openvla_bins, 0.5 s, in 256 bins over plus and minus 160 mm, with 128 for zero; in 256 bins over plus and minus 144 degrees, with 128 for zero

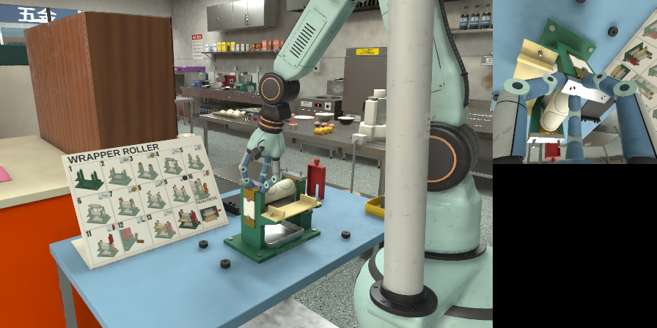R 31 50 945, -18 90 41, -63 -42 65, 25, tips 0 -23 145, 15 10 145, -18 10 146. Base. Camera 501, 0 -96 -27

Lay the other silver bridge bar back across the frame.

129 134 130 128 128 128 17 128 128 128 128 128 128 128 128 128 128 128 128
